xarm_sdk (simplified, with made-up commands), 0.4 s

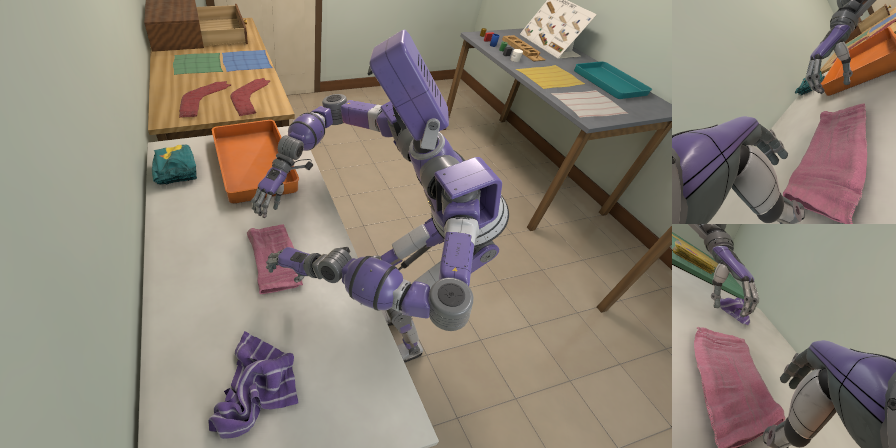R 558 -132 97, 23 23 -95, 66 68 33, 59, tips 15 10 124, 21 84 125, 4 84 125, -13 84 122. L 552 136 96, 24 -23 -94, -66 67 -33, 59, tips 15 -10 124, 21 -84 125, 4 -84 125, -13 -84 122. Base. Camera 661 859 1034, -23 -66 -71, -96 28 5
right.set_servo_cartesian([558.0, -132.0, 97.3, 161.0, 0.3, 135.7])
right.set_gripper_position(522)
right.move_thumb(14.8, 9.6, 124.2)
right.move_index(21.3, 83.5, 125.0)
right.move_middle(4.0, 83.7, 125.0)
right.move_ring(-12.6, 84.4, 121.8)
left.set_servo_cartesian([551.9, 135.8, 95.8, -160.6, 0.3, -135.3])
left.set_gripper_position(526)
left.move_thumb(15.2, -9.7, 124.3)
left.move_index(21.3, -84.1, 125.5)
left.move_middle(3.8, -84.2, 125.2)
left.move_ring(-12.9, -84.2, 121.6)
base.move(0.0, 0.0, 0.0)

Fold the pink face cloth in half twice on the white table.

right.set_servo_cartesian([551.0, -133.8, 96.5, 160.0, 0.1, 138.0])
right.move_thumb(14.8, 9.7, 124.2)
right.move_index(21.3, 83.4, 125.0)
right.move_middle(4.0, 83.5, 125.0)
right.move_ring(-12.4, 84.4, 121.1)
left.set_servo_cartesian([544.0, 137.1, 95.9, -159.9, 0.1, -137.5])
left.set_gripper_position(525)
left.move_thumb(15.3, -10.1, 124.3)
left.move_index(21.3, -83.6, 125.4)
left.move_middle(3.9, -84.3, 125.3)
left.move_ring(-12.9, -84.4, 121.6)
base.move(0.1, 0.0, 0.0)
